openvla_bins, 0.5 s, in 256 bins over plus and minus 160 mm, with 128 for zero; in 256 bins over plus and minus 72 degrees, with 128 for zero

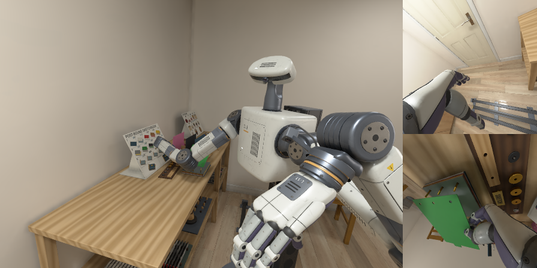R -87 134 1393, 95 -11 29, -4 88 48, 0, tips 16 43 124, 23 53 125, 7 52 125, -10 43 56, -22 42 51. L 111 189 323, -5 97 25, 95 -3 32, 96, tips 15 12 123, 21 -106 124, 4 -106 125, -13 -107 122, -28 -104 102. Base. Camera 590, 5 -97 -25

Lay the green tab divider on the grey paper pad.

127 147 134 119 125 130 0 128 128 128 128 128 128 128 128 128 128 128 128 128 128 128 128 128 128 128 128 128 255 128 128 128 128 128 128 128 128 128 128 128 128 128 128 128 128 128 128
